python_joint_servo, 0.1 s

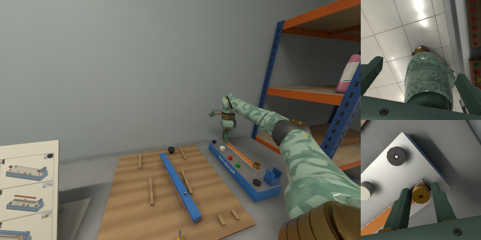R joints 127 80 -99 59 -134 123 84, 466 -678 82, 0 0 -100, 52 -85 0, 31. L joints 57 97 -30 144 142 -114 117, 331 350 63, -7 -1 -100, 49 -87 -3, 110. Torso joints 150. Base. Head -46 20. Camera 224 -67 420, 65 -67 -35, -72 -70 0
right.servo_j([2.213, 1.404, -1.728, 1.027, -2.347, 2.146, 1.465])
right.gripper.move(0.031)
left.servo_j([1.003, 1.699, -0.518, 2.513, 2.478, -1.992, 2.048])
left.gripper.move(0.110)
torso.move(0.150)
base.move(0.000, 0.000, 0.000)
head.move(-0.800, 0.355)

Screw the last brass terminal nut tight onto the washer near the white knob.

right.servo_j([2.224, 1.407, -1.740, 1.034, -2.341, 2.137, 0.994])
